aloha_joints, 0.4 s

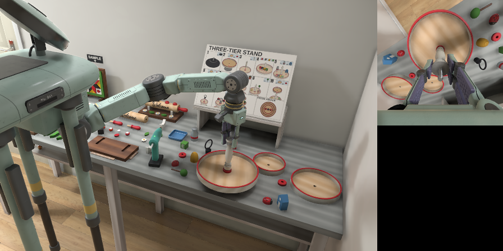R joints 31 105 80 68 79 105 106, 471 -554 189, 0 0 -100, 45 89 0, 31. Torso joints 618. Base. Camera -504 -819 816, 79 36 -49, 42 -91 1
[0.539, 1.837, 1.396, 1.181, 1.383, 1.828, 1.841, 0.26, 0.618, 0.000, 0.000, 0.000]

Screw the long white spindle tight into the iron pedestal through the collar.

[0.543, 1.814, 1.365, 1.183, 1.416, 1.849, 2.693, 0.25, 0.618, 0.000, 0.000, 0.000]
